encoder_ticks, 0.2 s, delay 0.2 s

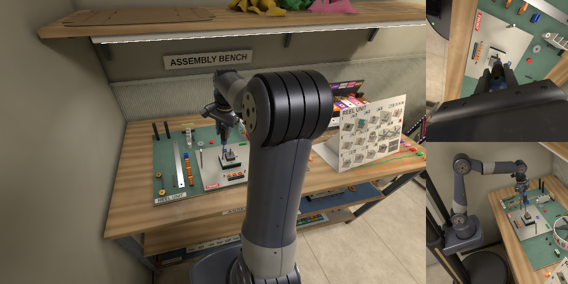R joints 4 26 77 0 76 -133, 518 -35 226, 1 0 -100, 78 62 1, 31. Torso joints 519. Base. Camera 20 133 689, 70 -18 -70, -25 -97 0
2097,2348,2918,2046,2915,539,31,519,0,0,2048

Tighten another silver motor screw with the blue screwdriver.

2094,2364,2902,2044,2925,885,22,519,0,0,2048
